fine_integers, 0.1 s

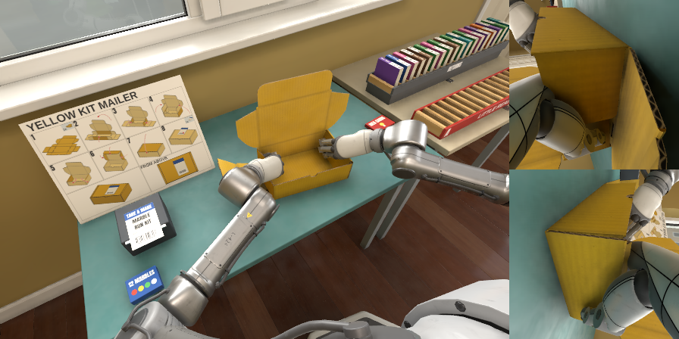R 641 -112 41, 81 -3 -59, 4 100 0, 19, tips 16 37 134, 25 73 136, 6 71 135, -11 73 131. L 665 114 25, 83 -4 -56, 5 100 1, 0, tips 18 -45 133, 24 -58 136, 6 -56 135, -11 -55 130. Base. Camera 120 288 649, 64 -17 -75, -33 -94 -7
64148,-11154,4071,400,21962,-194,1935,1628,3655,13376,2487,7339,13591,644,7081,13517,-1125,7281,13084,66541,11356,2512,554,21664,-212,0,1771,-4499,13317,2447,-5838,13613,591,-5631,13454,-1143,-5457,13018,0,0,0

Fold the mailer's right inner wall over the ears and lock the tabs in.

64233,-11155,3954,397,21982,-213,1414,1578,4107,13276,2437,6940,13441,644,6934,13467,-1125,7242,13085,66645,11519,1342,564,20919,-338,0,2227,-8287,11115,1994,-3250,12320,579,-4667,12886,-1101,-5147,12922,2,-5,0
